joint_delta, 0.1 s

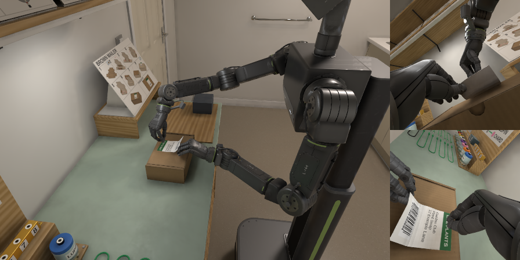R joints 60 16 -60 61 80 -63 -28, 601 -14 964, -13 6 -99, 46 89 0, 0, tips 12 35 104, 18 42 106, 3 41 105, -10 42 102, -24 44 92. L joints 1 11 -42 96 -99 -41 113, 518 29 955, 89 -14 -43, -44 -10 -89, 0, tips 25 -40 104, 17 -38 104, 4 -36 104, -10 -38 102, -23 -40 92. Torso joints 819. Base. Camera 346 826 1599, 11 -82 -56, -99 -13 -1

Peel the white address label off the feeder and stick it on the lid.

R486491487465513528462501t500503499i500497499m500499500r500500500l500500500 L500500500502501501498500t489496498i500501499m500500500l500500500 B500500500
